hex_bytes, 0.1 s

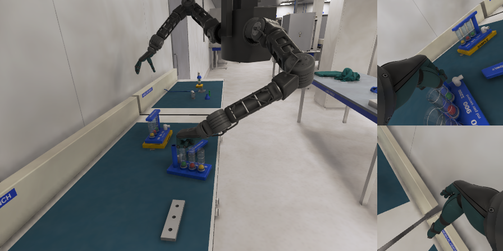R -314 228 1594, 0 100 0, -94 0 -35, 96, tips 15 -12 123, 21 106 124, 4 106 125, -13 107 122. L -47 456 827, -28 95 12, 89 30 -34, 0, tips 35 -65 102, 21 -42 64, 6 -41 63, -10 -38 59. Base. Camera 555, -2 38 92, 100 5 0

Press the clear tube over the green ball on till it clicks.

8008008008008008000008008008008008008008008008008008008008158208337F4812806FFF800800800800800800800800800800800800800800800
